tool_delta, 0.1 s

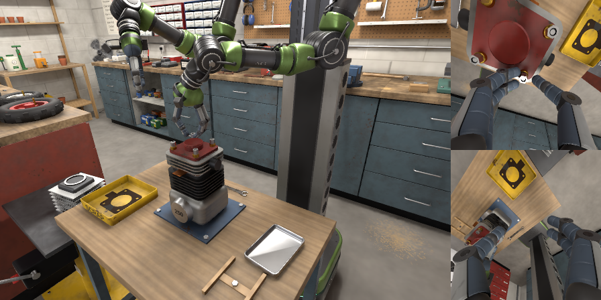R -282 164 834, 0 100 0, -28 0 96, 70, tips 0 -45 145, 12 43 147, -12 43 146. L -114 294 735, 0 100 0, -95 0 31, 19, tips 0 19 146, 12 -17 147, -12 -18 146. Base. Camera 549, -2 44 90, 100 4 0

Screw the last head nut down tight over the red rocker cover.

R500500500500500500501t500500500i500500500m500500500 L500500500500500499499t500500500i500500500m500500500 B500500500
